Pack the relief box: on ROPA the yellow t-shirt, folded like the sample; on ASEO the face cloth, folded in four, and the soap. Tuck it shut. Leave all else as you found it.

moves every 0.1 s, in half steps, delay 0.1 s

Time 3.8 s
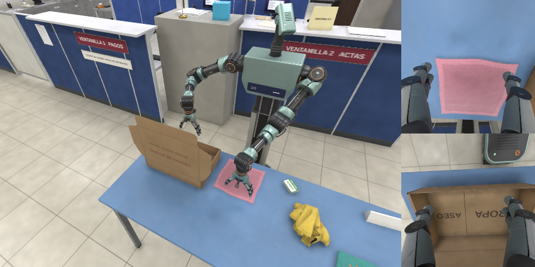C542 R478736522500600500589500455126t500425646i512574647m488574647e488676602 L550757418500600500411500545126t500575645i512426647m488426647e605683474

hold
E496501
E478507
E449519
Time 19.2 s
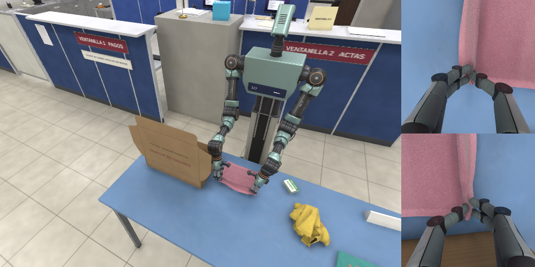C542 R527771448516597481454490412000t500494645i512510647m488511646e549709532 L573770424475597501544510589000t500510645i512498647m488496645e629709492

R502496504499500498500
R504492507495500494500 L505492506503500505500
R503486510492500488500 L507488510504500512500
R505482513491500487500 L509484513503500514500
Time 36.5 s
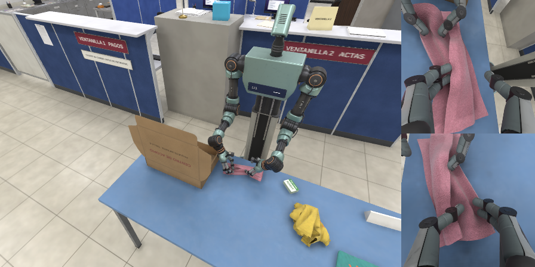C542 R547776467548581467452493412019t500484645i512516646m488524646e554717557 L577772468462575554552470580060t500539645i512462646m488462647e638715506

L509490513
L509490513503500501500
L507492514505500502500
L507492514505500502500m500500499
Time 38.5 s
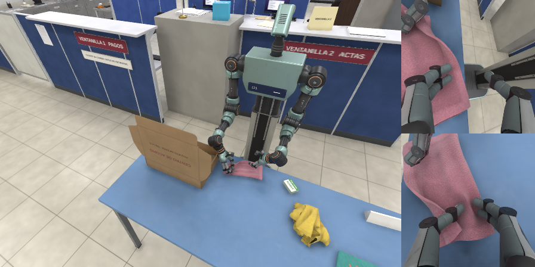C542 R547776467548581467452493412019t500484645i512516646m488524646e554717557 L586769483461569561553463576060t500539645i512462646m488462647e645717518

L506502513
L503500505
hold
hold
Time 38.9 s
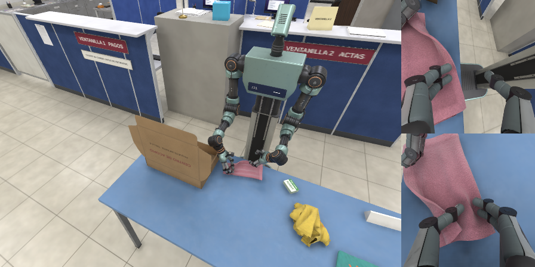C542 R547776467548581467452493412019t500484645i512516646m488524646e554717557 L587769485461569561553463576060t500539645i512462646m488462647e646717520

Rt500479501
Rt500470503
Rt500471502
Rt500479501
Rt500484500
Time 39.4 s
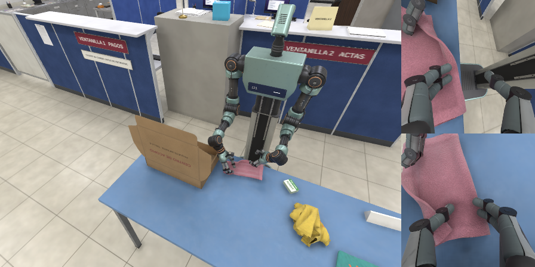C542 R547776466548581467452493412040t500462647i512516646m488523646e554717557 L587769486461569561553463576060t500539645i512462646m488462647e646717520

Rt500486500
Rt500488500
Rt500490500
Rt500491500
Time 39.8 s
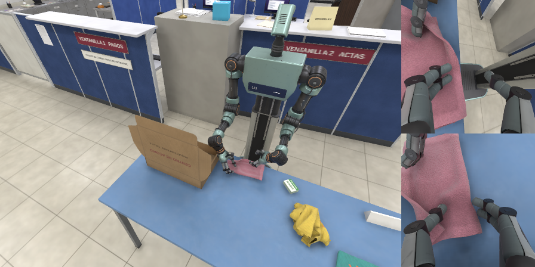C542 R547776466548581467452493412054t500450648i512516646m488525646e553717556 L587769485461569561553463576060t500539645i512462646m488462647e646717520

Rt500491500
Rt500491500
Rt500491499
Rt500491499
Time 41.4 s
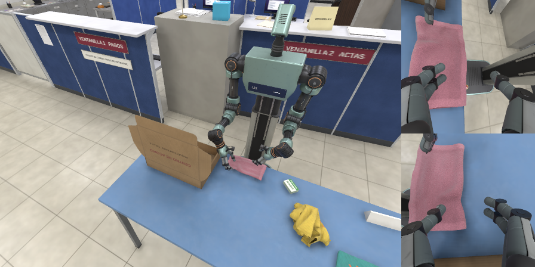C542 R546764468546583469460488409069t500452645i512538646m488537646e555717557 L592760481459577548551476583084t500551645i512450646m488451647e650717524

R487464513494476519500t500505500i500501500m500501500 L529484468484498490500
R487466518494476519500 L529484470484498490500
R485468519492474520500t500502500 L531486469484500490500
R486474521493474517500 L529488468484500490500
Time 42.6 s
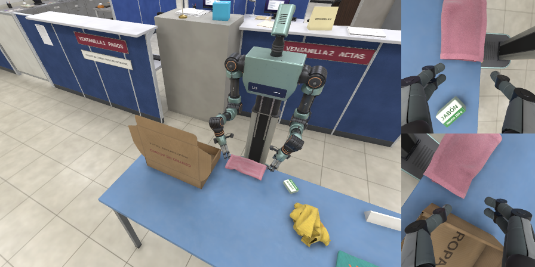C542 R535750478525594477521471407060t500461646i512538646m488538646e558717558 L609753460475595519546494588084t500551645i512450646m488450647e658718518

R483494515501472515500 L521490478488500495500
R482494518501474515500 L521492478489500492500
R482494518501474515500 L520492481489498492500
R482494518501474515500 L518492482488498495500
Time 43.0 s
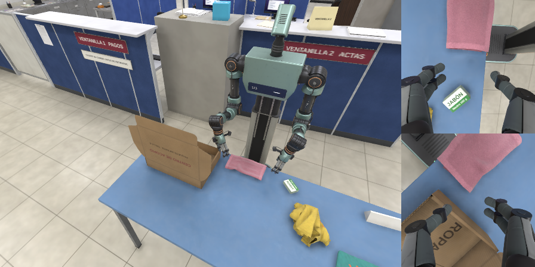C542 R531749481518597482543476413060t500461646i512538646m488538646e557717558 L613752455480597512546499589084t500551645i512450646m488450647e660718516

R482496518501472515500 L518492482488500495500
R482496518501472515500 L520494481490500494500
R481496516501474515500 L518494482490500494500
R481496516499474516500 L516494483490500494500
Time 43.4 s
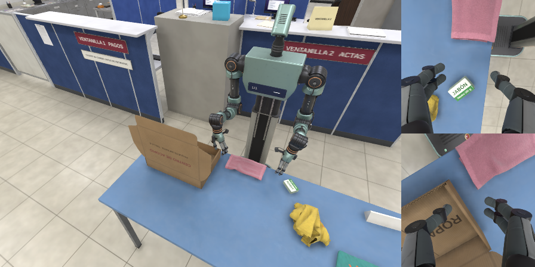C542 R527749485511598486562482424060t500461646i512538646m488538646e557717559 L617750450484599504545504589084t500551645i512450646m488450647e663718515

R480498519499474516500 L517494485489498492500
R479498520501472515500 L517494485487498493500
R479496520501472515500 L515494486488500495500
R480496519501474515500 L515496486490500494500
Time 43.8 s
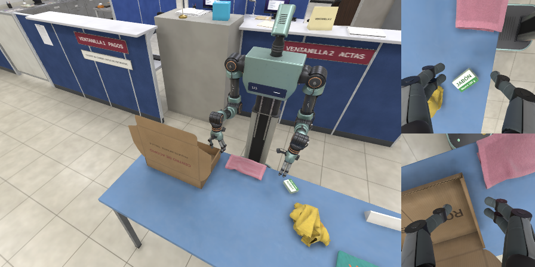C542 R522748488502599487578490438060t500461646i512538646m488538646e558717561 L621750446489599496545509589084t500551645i512450646m488450647e664717515

R479498520502474517500 L514498488490500494500
R481500516501478515500 L511498490490498494500
R489500510499488507500 L507498496
R497498504
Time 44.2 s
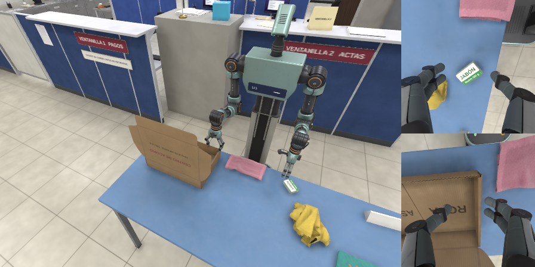C542 R518748492494599487588500453060t500461646i512538646m488538646e558717564 L624749443493599489545513588084t500551645i512450646m488450647e664717515

R501498502500500500500 L501498502
hold
hold
hold
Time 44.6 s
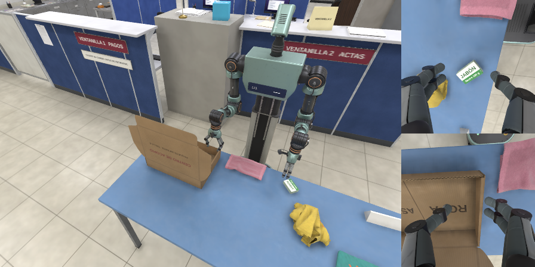C542 R517748492493599487589500455060t500461646i512538646m488538646e558717565 L624749443494599488545514588084t500551645i512450646m488450647e664717516

hold
L499498503
hold
hold
hold
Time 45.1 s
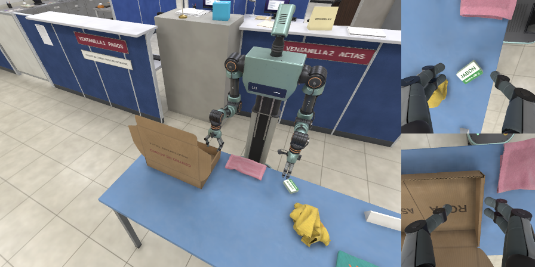C542 R517748492493599487589500455060t500461646i512538646m488538646e558717565 L624749443494599488545514588084t500551645i512450646m488450647e664717516

B500505500
B499517500
B497532500
B496544500
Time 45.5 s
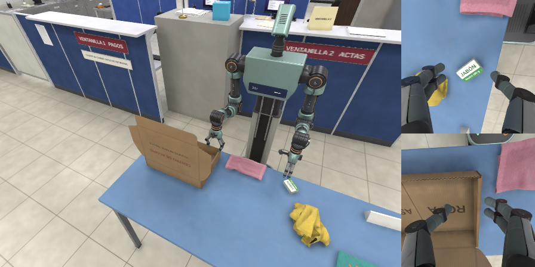C542 R520749491494599487589499455060t500461646i512538646m488538646e560717564 L626749442494599488545514588084t500551645i512450646m488450647e666717515

B495554500
B495560500
B494562500
B494561500
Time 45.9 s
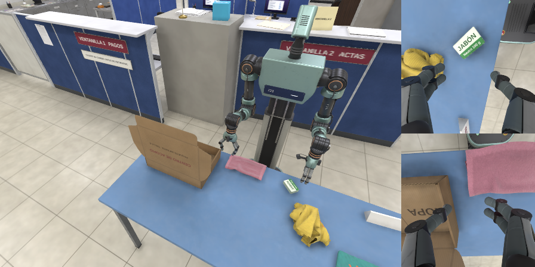C542 R544748482493599487589500455060t500461646i512538646m488538646e581717556 L650749432494599488545514588084t500551645i512450646m488450647e687717506

B495557500
B496549500
B497538500
B498525500
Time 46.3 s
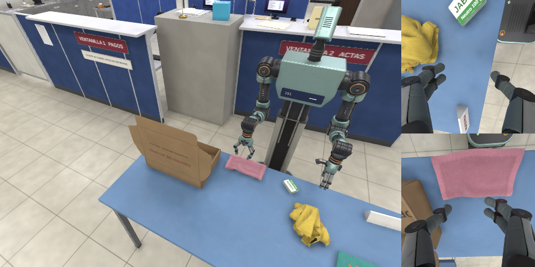C542 R565748473493599487589501455060t500461646i512538646m488538646e603717547 L672749424493599488545514588084t500551645i512450646m488450647e709717498

B499511500
hold
hold
hold
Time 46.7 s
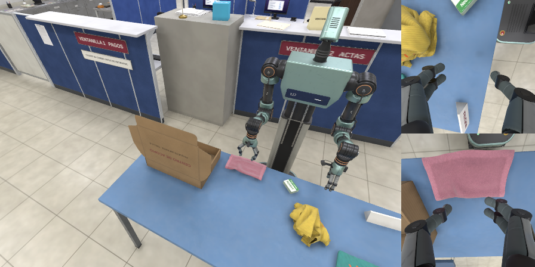C542 R569748472493599487589500455060t500461646i512538646m488538646e609717545 L675749422494599488545514588084t500551645i512450646m488450647e715717495

hold
hold
hold
hold
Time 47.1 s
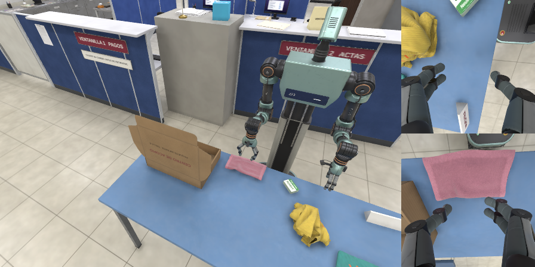C542 R569748471493599487589500455060t500461646i512538646m488538646e609717544 L675749422494599488545514588084t500551645i512450646m488450647e715717495

hold
R500524504504500498500
R503548505507500496500
R505560506508500494500
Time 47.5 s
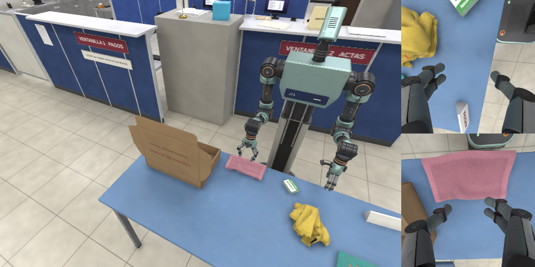C542 R569752472494599489589500455060t500461646i512538646m488538646e609717544 L675749422494599488545514588084t500551645i512450646m488450647e715717495

R505560506508500494500
R504558504508500494500
R503558505507500496500
R503558505507500496500
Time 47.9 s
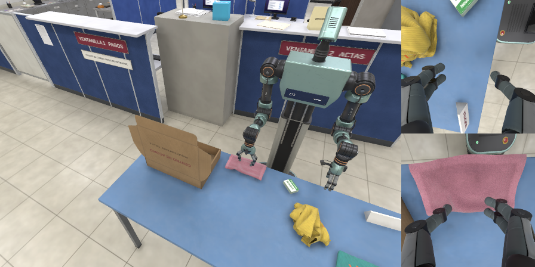C542 R570764473498600495589499455060t500461646i512538646m488538646e608717545 L675749422494599488545514588084t500551645i512450646m488450647e715717495

R505556506506500495500
R504532503504500496500
R501510502502500499500
hold
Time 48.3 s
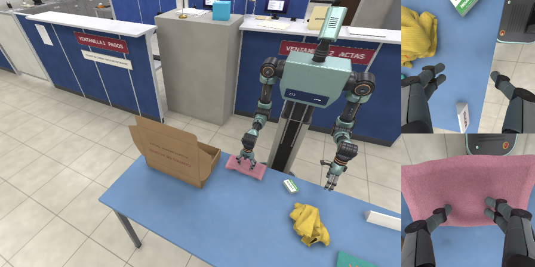C542 R570774474501600500589499455060t500461646i512538646m488538646e606718545 L675749422494599488545514588084t500551645i512450646m488450647e715717495

hold
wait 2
R501500502
R501504502
R501508502
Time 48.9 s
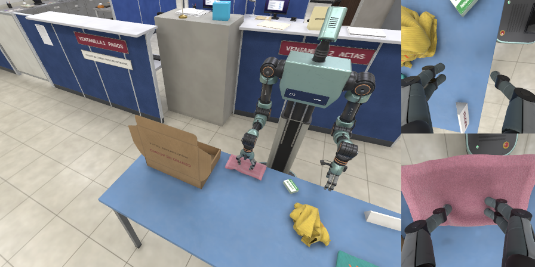C542 R570774474501600500589499455060t500461646i512538646m488538646e606718545 L675749422494599488545514588084t500551645i512450646m488450647e715717495

R501508502
R501508502
R503508501
R503510501
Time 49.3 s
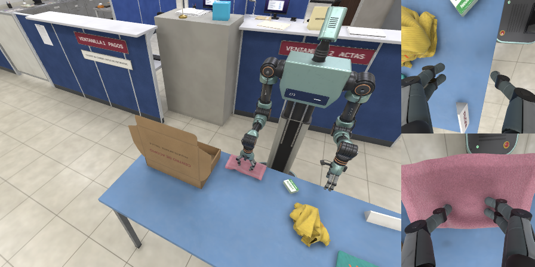C542 R571776474501600500589499455060t500461646i512538646m488538646e606718545 L675749422494599488545514588084t500551645i512450646m488450647e715717495

R501498502
hold
Rm500501501
hold
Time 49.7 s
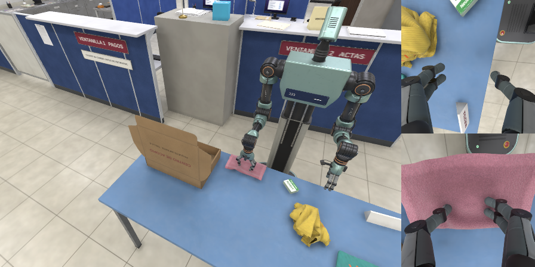C542 R571776474501600499589499455060t500461645i512538646m488538646e606718545 L675749422494599488545514588084t500551645i512450646m488450647e715717495

hold
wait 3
R501502502
R501504502m500501500
Ri500500501
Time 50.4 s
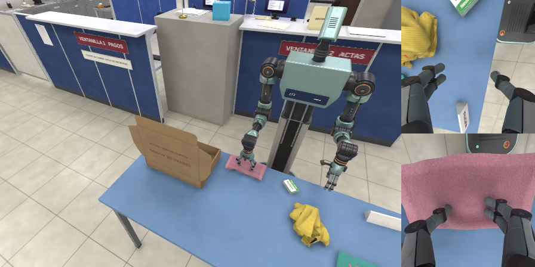C542 R571776474501600499589499455060t500461645i512538646m488538647e606718545 L675749422494599488545514588084t500551645i512450646m488450647e715717495

hold
hold
R501504502
Ri500501500
hold
hold
Rt500505500i500495500m500495500
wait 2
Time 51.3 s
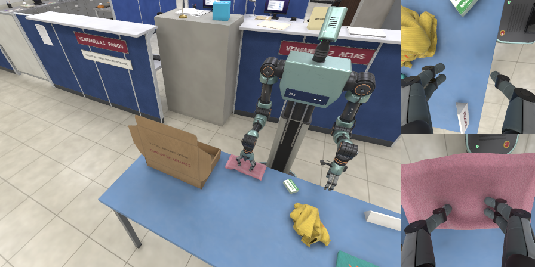C542 R571777474501600499589499455060t500461645i512538647m488537647e606718545 L675749422494599488545514588084t500551645i512450646m488450647e715717495

Rt500505500i500495500m500495500
Rt500505500i500495500m500495500
Rt500505500i500495500m500495500
Rt500505500i500494500m500495500
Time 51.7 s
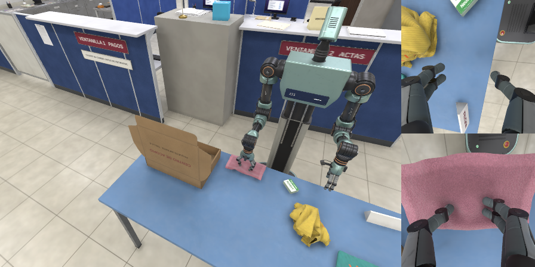C542 R571777473501600499589499455051t500465646i512534647m488533647e606718545 L675749422494599488545514588084t500551645i512450646m488450647e715717495

Rt500505500i500494500m500495500
Rt500505500i500494500m500495500
Rt500505500i500494500m500495500
Rt500505500i500494500m500495500
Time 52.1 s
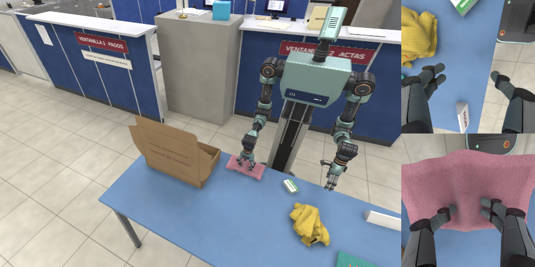C542 R571777473501600499589499455042t500470646i512529647m488529647e606718545 L675749422494599488545514588084t500551645i512450646m488450647e715717495

Rt500505500i500494500m500495500
Rt500505500i500494500m500495500
Rt500506500i500494500m500495500
Rt500506500i500494500m500495500
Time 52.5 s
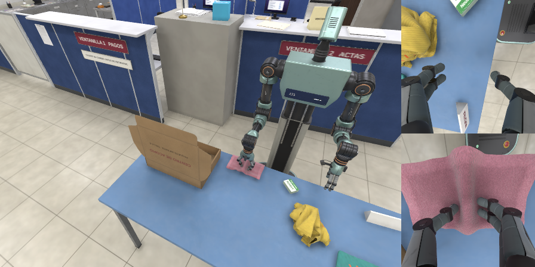C542 R571776473501600499589499455033t500474646i512524647m488524647e606718545 L675749422494599488545514588084t500551645i512450646m488450647e715717495

Rt500506500i500494500m500495500
Rt500506500i500494500m500495500
Rt500506500i500493500m500495500
Rt500506500i500493499m500495500
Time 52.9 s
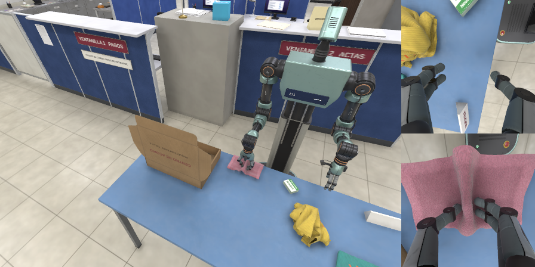C542 R571776473501600499589499455022t500480646i512518647m488519647e606718545 L675749422494599488545514588084t500551645i512450646m488450647e715717495

Rt500506500i500493499m500495500
Rt500506499i500493499m500495500
Rm500495500
Rt500501499i500494499m500494499
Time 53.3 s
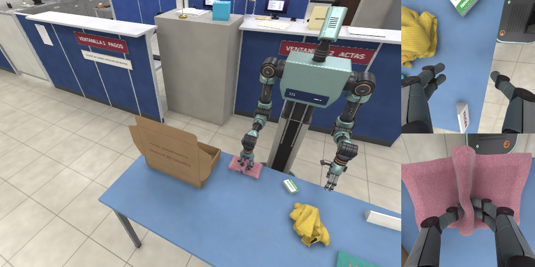C542 R571776473501600499589499455012t500485646i512513647m488515647e606718545 L675749422494599488545514588084t500551645i512450646m488450647e715717495

Ri500494499m500494499
Ri500494499m500494499
R499504503i500494500m500494500
Ri500499499
Rt500502499m500493499
Rt500510496i500491496m500492496
Rt500522490i500482492m500483492
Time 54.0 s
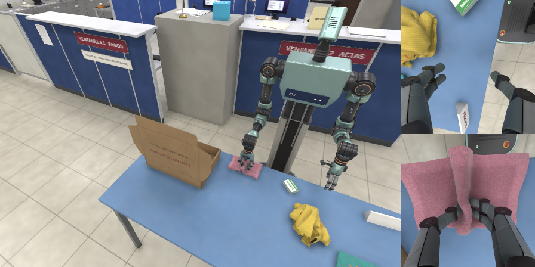C542 R571776473501600499589499455010t500483646i512510647m488510648e606718544 L676749422494599488545514588084t500551645i512450646m488450647e715717495

Rt500532482i500474487m500476487
Rt500531482i500475487m500476487
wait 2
R500504504
hold
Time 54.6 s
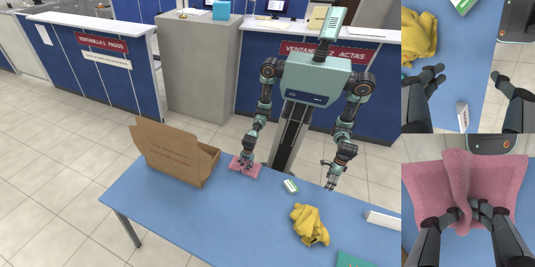C542 R571777473501600499589499455004t500486645i512507646m488508646e606718544 L675749422494599488545514588084t500551645i512450646m488450647e715717495

hold
hold
R500506504
hold
R500504504
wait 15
R499484503498500501500
R500468504
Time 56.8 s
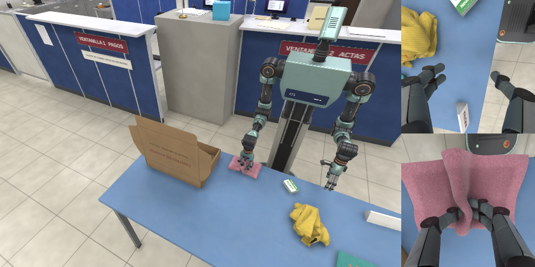C542 R571776473501600499589499455004t500486645i512507646m488508646e606718545 L675749422494599488545514588084t500551645i512450646m488450647e715717495

R499458503496500502500
R501456502497500504500
R500456500497500504500
R500454500496500502500
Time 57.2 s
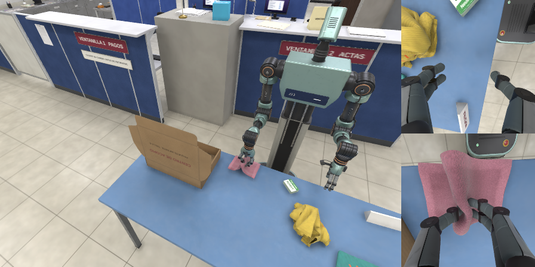C542 R571768473499600497589499455004t500486645i512506646m488508646e607718545 L675749422494599488545514588084t500551645i512450646m488450647e715717495

R497454499496500502500
R497456499496500504500
R497454499496500504500
R498456501495500503500
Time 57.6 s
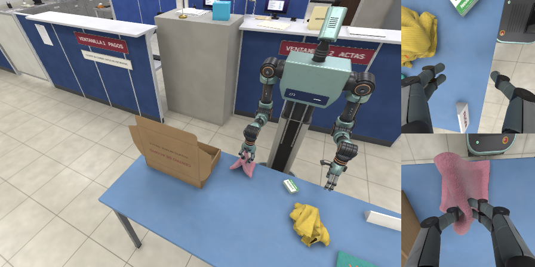C542 R570759473497600494589500454004t500486645i512506646m488508646e608717545 L675749422494599488545514588084t500551645i512450646m488450647e715717495

R496454497491500504500
R496456497491500504500
R495458498491500504500
R492456497491500504500
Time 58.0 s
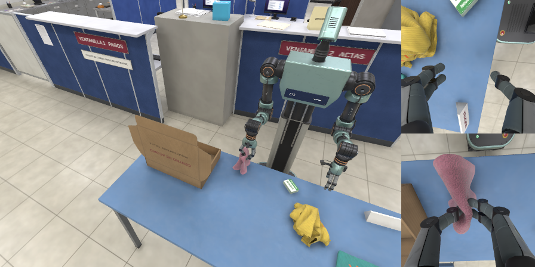C542 R569749472494599488589500454004t500486645i512506646m488508646e609717544 L675749422494599488545514588084t500551645i512450646m488450647e715717495

R491456496491500504500
R491456496491500504500
R491456496491500504500
R491460496491500504500
